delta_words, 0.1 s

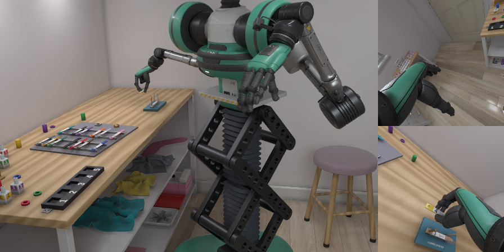R -260 460 2044, -3 100 2, -95 -4 30, 9, tips 15 35 124, 24 58 126, 6 59 125, -10 42 56, -22 42 51. L 158 243 916, 0 100 0, 79 0 62, 96, tips 15 12 123, 21 -106 124, 4 -106 125, -13 -107 122, -28 -104 102. Base. Camera 576, -1 31 95, 100 4 0

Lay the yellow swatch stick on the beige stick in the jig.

R right 29 down 5 away 35 close 9t502519493i498490496m499492496r500500501l500500500 L right 0 B500500500
